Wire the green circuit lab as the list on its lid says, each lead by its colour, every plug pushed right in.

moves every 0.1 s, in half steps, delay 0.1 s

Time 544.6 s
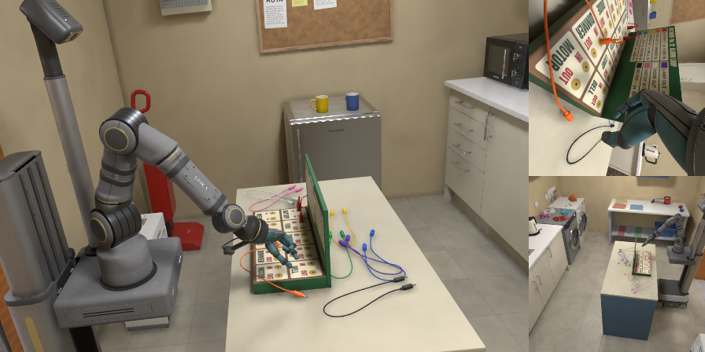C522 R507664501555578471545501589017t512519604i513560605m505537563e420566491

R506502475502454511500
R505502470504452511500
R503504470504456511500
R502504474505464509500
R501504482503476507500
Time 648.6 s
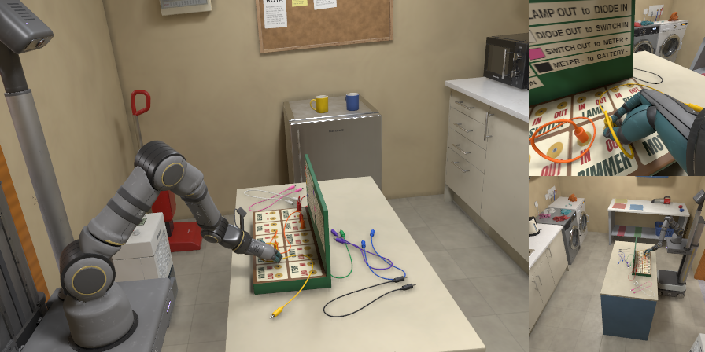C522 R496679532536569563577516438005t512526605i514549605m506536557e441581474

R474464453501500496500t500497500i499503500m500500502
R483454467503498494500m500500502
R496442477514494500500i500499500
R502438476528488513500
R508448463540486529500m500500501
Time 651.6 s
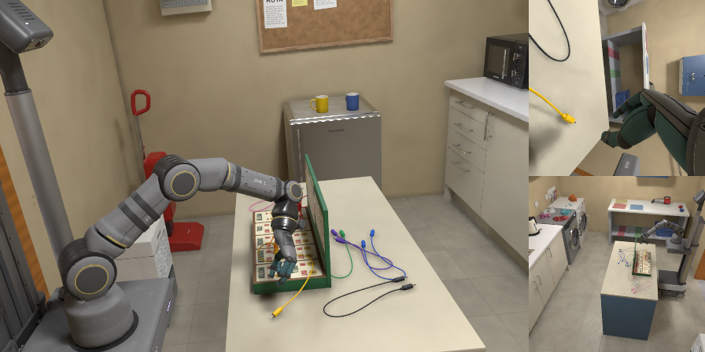C522 R496665484449584480537500407017t513518604i513560605m505537562e447591478

R500500498
hold
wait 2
R500516498502490500500
R498536500502480498500
R495566503503458496500
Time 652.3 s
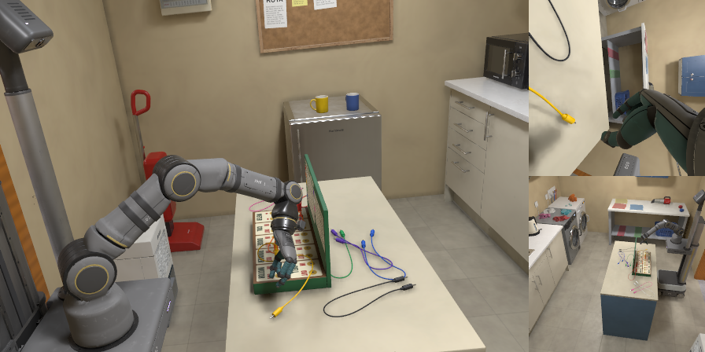C522 R495666483450584479538500408017t513518604i513560605m505537562e447591479

R495590505503442494500
R495608505503440494500
R495614505503450496500
R495592503
R498562502502484498500
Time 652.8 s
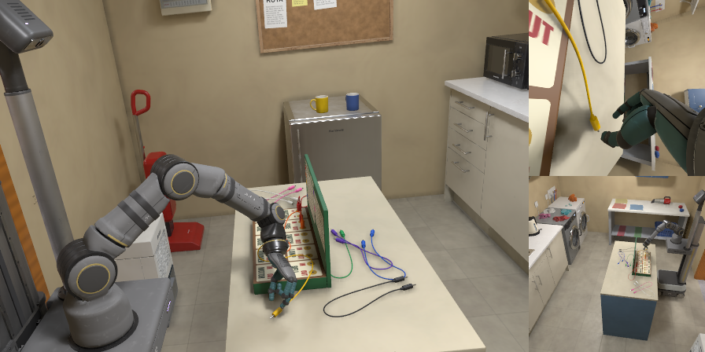C522 R495684484461585465566500425017t513518604i513560605m505537562e445592482

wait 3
R500500498
hold
hold
Rt500504500i500495500
hold
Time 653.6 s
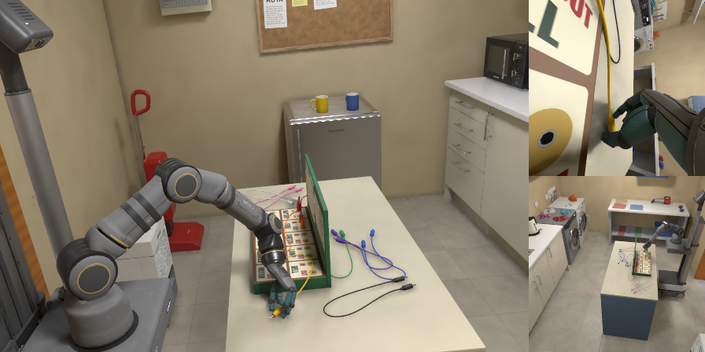C522 R495690484463586464569500428017t513519604i513560605m505537562e446595484

Rt500504500i500495500
Rt500504500i500495500
Rt500504500i500495500
Ri500495500
Rt500503500i501495500
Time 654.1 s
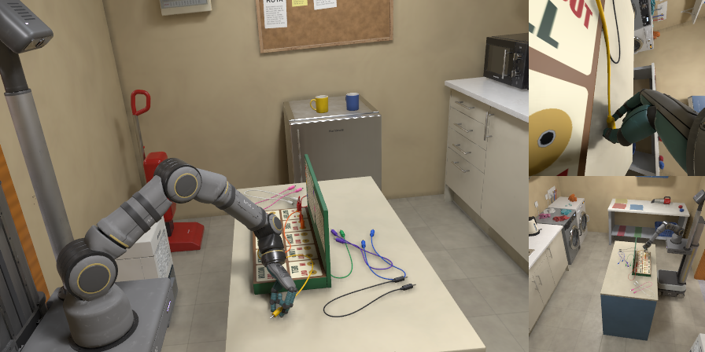C522 R495690484463586464569500428008t513525604i513552605m505537562e446595484

Rt500504500i501495500
Ri501495500
Rt500502500i500496499
Rt501508497i502491496m500500499
Rt501513495i502486494m500500497
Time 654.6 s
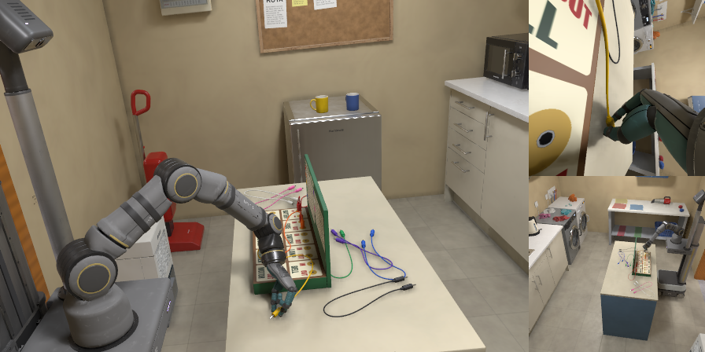C522 R495689484463586464569500428004t513526605i513548606m505537562e446595484

Rt501509497i501492497
Rt501506498i501494498m500500497
Rm500500497
Ri501494498
Rm500500497
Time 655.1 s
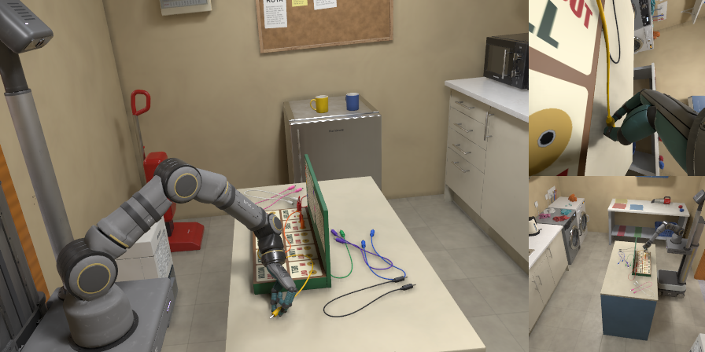C522 R495690484463586464569500428003t513527604i514548605m505537558e446595484

hold
hold
Rm500500498
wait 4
R500500498
hold
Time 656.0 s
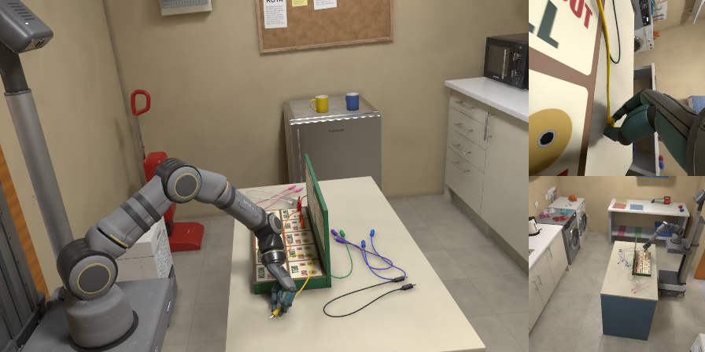C522 R495690484463586464569500428004t513527604i513548605m505537554e446595484

hold
hold
hold
R498500498
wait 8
R500482498502500498500
R500462498507502497500
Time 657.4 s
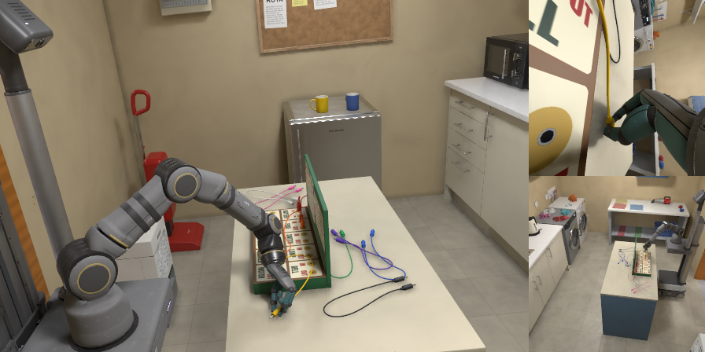C522 R495690484463586464569500428004t513527604i513548605m505537554e446595484

R506438503527506495500
R513422508552512495500
R520416516573514490500t501508498i501493497m500500499
R523418520584512482500t501510497i502491496
R526428527590508475500t501512497i502489496
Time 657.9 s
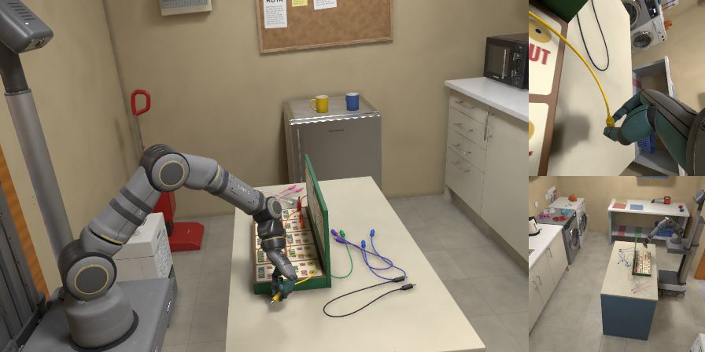C522 R497678487466593490566516426003t513527604i513548605m505537554e442584476

R525438531589502467500t501513496i502488496
R528448535588498460500t501515495i502487495
R530456538585494456500i502485494
R531464542581492451500
R535468545576490448500t502514495
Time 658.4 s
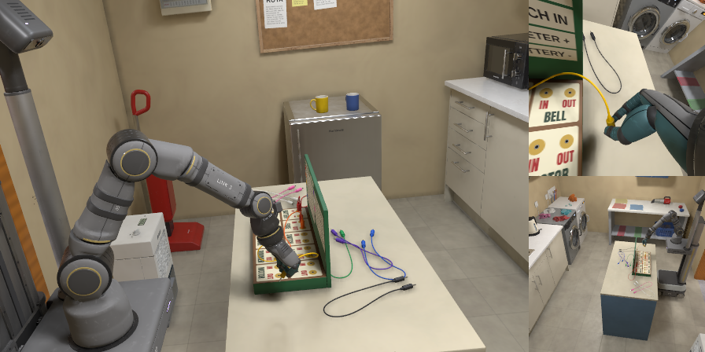C522 R502668494485590540571538441002t513528604i513548605m505537553e432570460

R539470547569494443500
R542470552559498439500
R542470560543506438500
R541472566526512442500
R539482566511520449500
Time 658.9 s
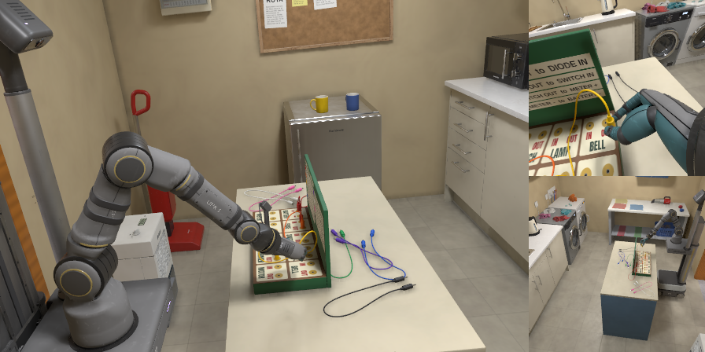C522 R510661505512565575587530460002t513528604i513548605m505537553e432569452

R538492561497524457500
R537510557487528467500
R534526552480530476500
R525544543480530486500e508546597
R517556531481526495500e508548585
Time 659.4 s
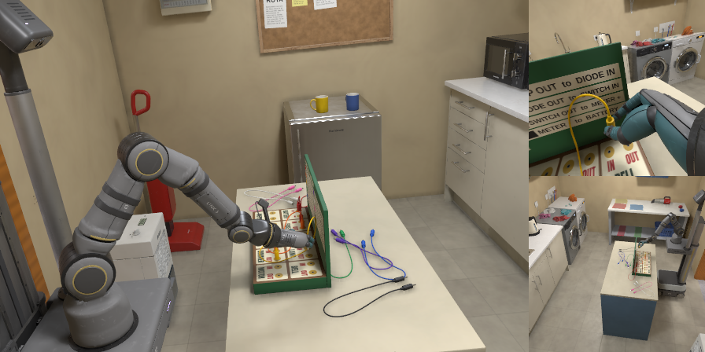C522 R518660517540558571585506448002t513528604i513548605m505537553e434574469

R509550520487518502500t501512496i502488495m500501499
R505536509t502513495i503486494
R502520502t501509498i501491497
Rt501505499i501494498
Rm500500501
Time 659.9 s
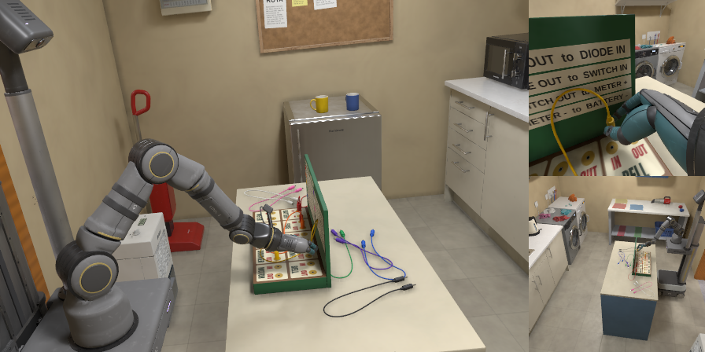C522 R521669521548563561578500438003t513527604i514548605m505538552e436581480

Rt501506498i501494498
R500500498
hold
hold
hold
